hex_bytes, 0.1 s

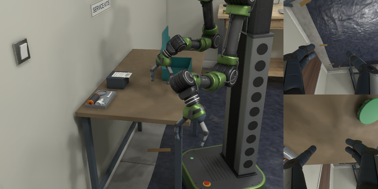R 78 705 1677, -18 95 -25, 93 7 -37, 76, tips 0 -47 145, 12 46 146, -12 46 146. L 161 702 1051, -15 98 -16, 83 3 -56, 79, tips 0 48 146, 12 -48 147, -12 -48 147. Base. Camera 1596, -2 43 90, 100 4 0

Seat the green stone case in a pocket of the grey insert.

8A08E37E27E77F282E6528008008008008008008008008008008008008008008005E4800800800800800800800800800800800800
